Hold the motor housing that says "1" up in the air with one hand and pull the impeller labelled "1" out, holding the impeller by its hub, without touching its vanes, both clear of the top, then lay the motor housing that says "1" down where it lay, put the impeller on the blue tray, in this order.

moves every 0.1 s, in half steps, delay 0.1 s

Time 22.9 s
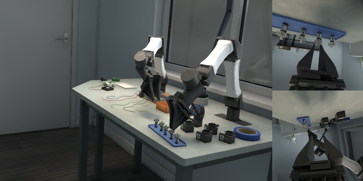C512 R529591618547549427583502555032 L541605555435570471542501409032

hold
L502496498500500498500
L499466496498500500500
L505442497497500503500
L515426505
L525424511497502505500
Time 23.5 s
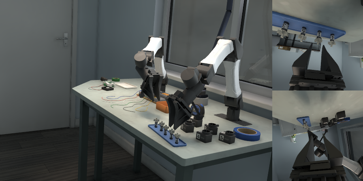C512 R529591618547549427583502555032 L542601555435571471542501409032

L528434514497502503500
L527448512498500502500
L523458511
L518470508
L512482508500502500500
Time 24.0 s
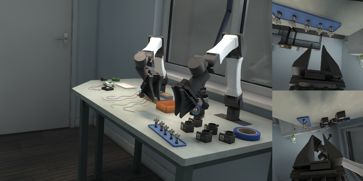C512 R529591618547549427583502555032 L547590558434570471542501409032

hold
hold
hold
hold
hold
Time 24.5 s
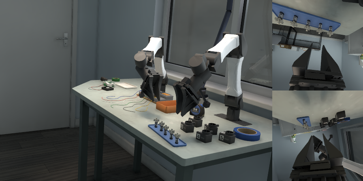C512 R529591618547549427583502555032 L548590559435570472541502409032

hold
hold
hold
hold
hold
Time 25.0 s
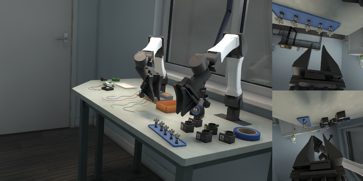C512 R529591618547549427583502555032 L548590559435570472541502409032

hold
hold
hold
hold
hold
hold
hold
hold
hold
hold
hold
hold
hold
hold
hold
hold
hold
hold
hold
hold
hold
hold
hold
hold
hold
hold
hold
hold
hold
hold
hold
hold
hold
hold
hold
hold
hold
hold
hold
hold
L504488501
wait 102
done
